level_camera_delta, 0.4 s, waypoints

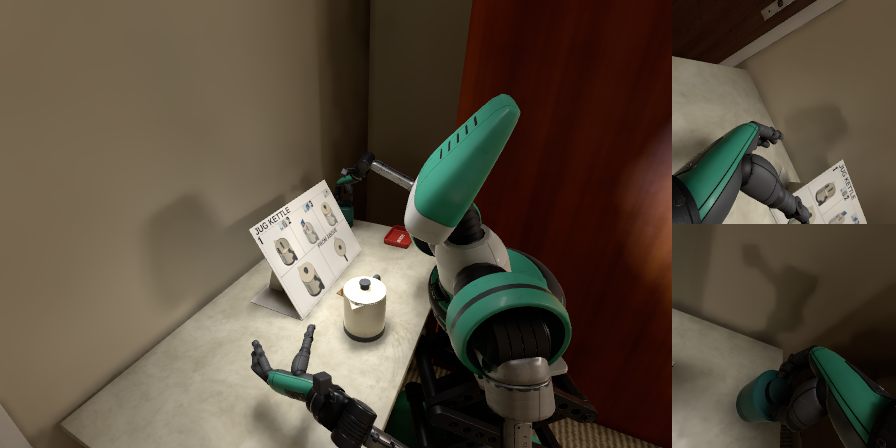R 22 595 1336, 0 100 -1, -69 0 73, 32, tips 14 21 124, 24 68 126, 6 67 125, -10 41 58, -21 40 54. L -119 531 516, -16 -13 98, 96 -27 12, 96, tips 15 12 123, 21 -106 124, 4 -106 125, -13 -107 122, -28 -104 102. Base. Camera 705, -1 46 89, 100 2 0

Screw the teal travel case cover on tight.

R501503500500537499485t504529491i497483495m500486495r499501498l500502497 L500500500 B500500500
